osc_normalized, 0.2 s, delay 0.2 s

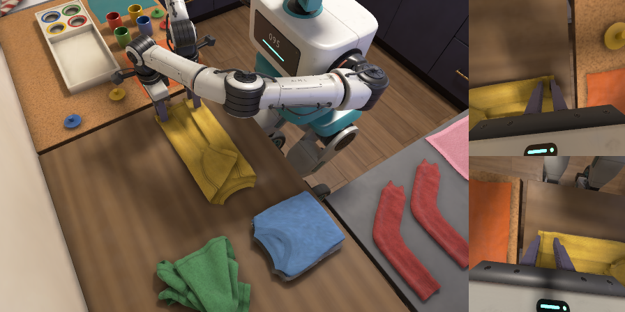R 355 -126 17, 0 -1 -100, -1 100 -1, 34. L 472 -123 17, 1 0 -100, 1 -100 0, 20. Base. Camera 594 540 808, -26 -44 -86, -86 52 -1

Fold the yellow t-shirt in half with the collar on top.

[-0.004, 0.013, -0.003, -0.003, -0.004, 0.001, 0.77, -0.001, 0.015, 0.000, -0.001, 0.001, 0.001, 0.85, 0.000, 0.000, 0.000]
